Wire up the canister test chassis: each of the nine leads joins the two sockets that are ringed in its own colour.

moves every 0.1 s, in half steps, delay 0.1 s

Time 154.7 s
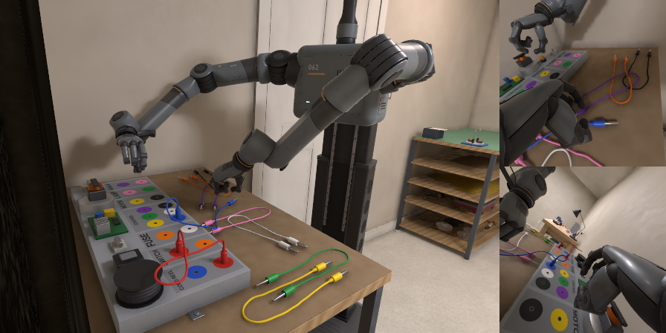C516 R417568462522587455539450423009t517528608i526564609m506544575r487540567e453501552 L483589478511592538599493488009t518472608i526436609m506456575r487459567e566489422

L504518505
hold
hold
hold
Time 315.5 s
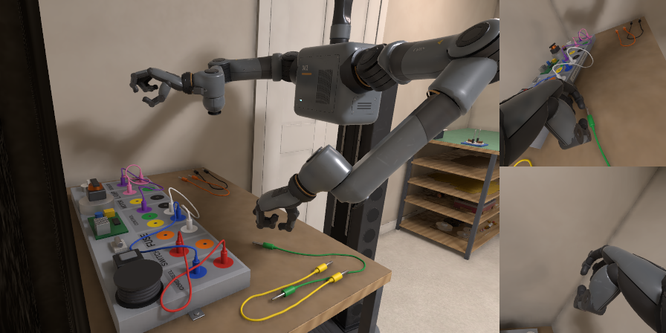C516 R415515479424564494436424495009t518528608i526565608m506544575r487540567e466494574 L516587418503598520597502475008t517471607i525436609m506456575r487460567e604485399

L504502500504462498500
L502502501504462498500
L503502502506462499500
L503502499506464499500
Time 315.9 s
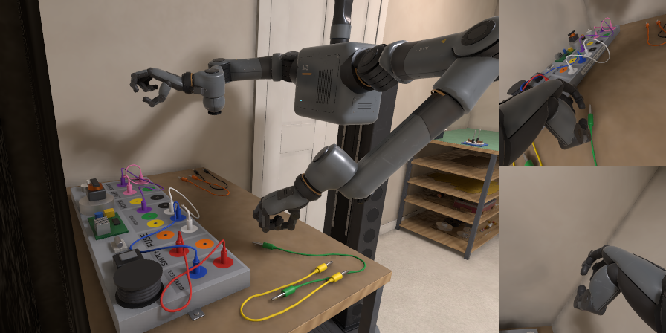C516 R415514479424564494436423495009t518528608i526565608m506544575r487540567e466494574 L516587418499597524600501500008t517471607i525436609m506456575r487460567e607484399

L504504500506462499500
L502502501506462499500
L503502502504464500500
L502502501504464500500
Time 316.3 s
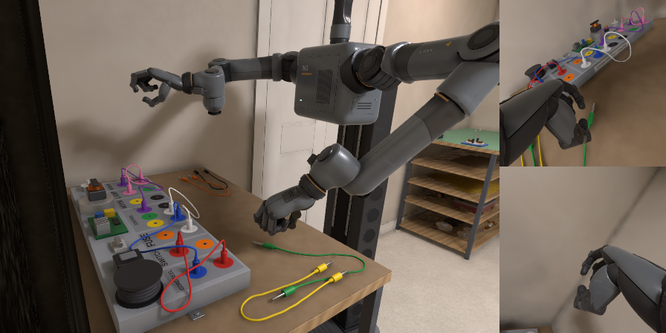C516 R415514479424564494436423495009t518528608i526565608m506544575r487540567e466494574 L517588418494596527596499528008t517471607i525436609m506456575r487460567e611485400

L503502499504462500500
L503502499504462500500
L503502502504462500500
L503502502504462500500
